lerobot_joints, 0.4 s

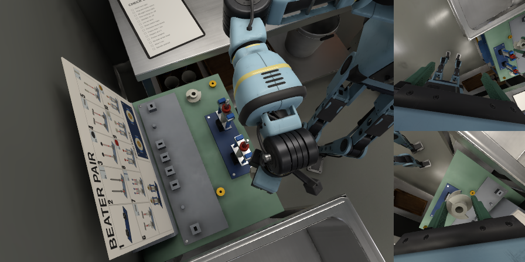R joints 92 62 -84 98 85 -89 -49, 466 -374 1005, 0 0 -100, 100 -8 0, 55. L joints 118 0 -71 85 -74 110 -90, 360 -61 1255, 0 0 -100, 0 -100 0, 110. Torso joints 503. Base. Camera 623 -480 1629, -31 -13 -94, -34 94 -1
{"right_j1.pos": 92.3, "right_j2.pos": 61.7, "right_j3.pos": -83.9, "right_j4.pos": 98.0, "right_j5.pos": 85.5, "right_j6.pos": -88.8, "right_j7.pos": -49.4, "right_grip.pos": 50, "left_j1.pos": 117.9, "left_j2.pos": 0.1, "left_j3.pos": -70.9, "left_j4.pos": 84.7, "left_j5.pos": -73.9, "left_j6.pos": 110.0, "left_j7.pos": -89.8, "left_grip.pos": 100, "t1.pos": 503.1, "forward.pos": 0.0, "left.pos": 0.0, "turn_left.pos": 0.0}

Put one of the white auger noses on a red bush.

{"right_j1.pos": 92.4, "right_j2.pos": 73.3, "right_j3.pos": -81.4, "right_j4.pos": 107.7, "right_j5.pos": 87.8, "right_j6.pos": -91.0, "right_j7.pos": -34.8, "right_grip.pos": 41, "left_j1.pos": 117.9, "left_j2.pos": 0.1, "left_j3.pos": -70.9, "left_j4.pos": 84.7, "left_j5.pos": -74.0, "left_j6.pos": 110.0, "left_j7.pos": -89.8, "left_grip.pos": 100, "t1.pos": 503.0, "forward.pos": 0.1, "left.pos": 0.1, "turn_left.pos": 0.0}
